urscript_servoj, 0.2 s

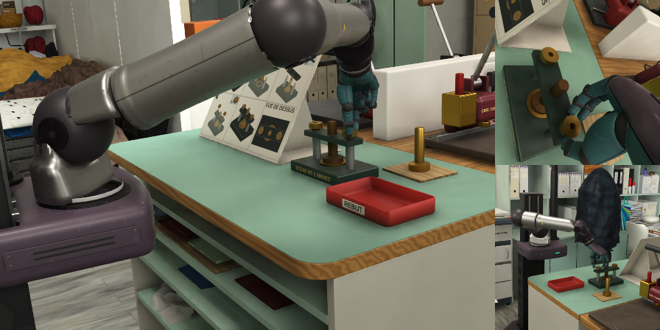R joints 42 69 85 87 -62 52 -12, 613 117 112, -2 -2 -100, 61 79 -2, 31, tips 15 24 124, 24 69 125, 7 70 126, -10 42 58, -22 40 52. Torso joints 621. Camera -53 -908 382, 38 89 -27, 91 -41 -7
servoj([0.7308, 1.2033, 1.4894, 1.5133, -1.0816, 0.9023, -0.2029])
rq_move(172)
set_thumb([0.015, 0.024, 0.124])
set_index([0.024, 0.069, 0.125])
set_middle([0.007, 0.070, 0.126])
set_ring([-0.010, 0.042, 0.058])
set_little([-0.022, 0.040, 0.052])
set_torso([0.621])

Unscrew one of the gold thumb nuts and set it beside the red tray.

servoj([0.6755, 0.9161, 1.2522, 1.6748, -1.2821, 0.6890, 0.6205])
set_thumb([0.016, 0.024, 0.124])
set_ring([-0.010, 0.040, 0.063])
set_little([-0.021, 0.039, 0.056])
